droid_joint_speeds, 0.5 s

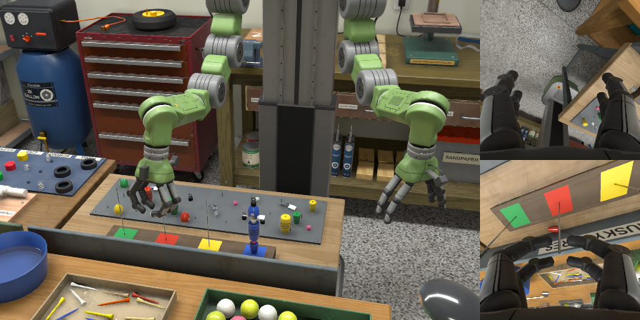R joints 5 18 36 53 140 113 63, 652 -254 134, 25 -7 -97, 26 96 0, 19, tips 18 -18 131, 18 17 131, -18 18 131, -18 -17 130. L joints 20 5 63 41 127 138 -131, 537 366 163, 0 0 -100, 53 -85 -1, 126, tips 18 74 147, 18 -74 147, -18 -74 147, -18 74 147. Torso joints 824. Base. Camera 1589 222 871, -84 -22 -50, -24 97 -2

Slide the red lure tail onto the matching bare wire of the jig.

[0.11, 0.65, -0.31, -0.66, 0.07, 0.04, -0.57, 0.63, 0.000, -0.015, -0.001, 0.000, 0.013, 0.000, 0.000, 0.014, 0.000, 0.000, -0.014, 0.000, 0.00, -0.01, 0.01, 0.01, 0.00, 0.00, -0.01, 0.00, 0.000, 0.000, 0.000, 0.000, 0.000, 0.000, 0.000, 0.000, 0.000, 0.000, 0.000, 0.000, 0.000, 0.000, 0.000, 0.000]
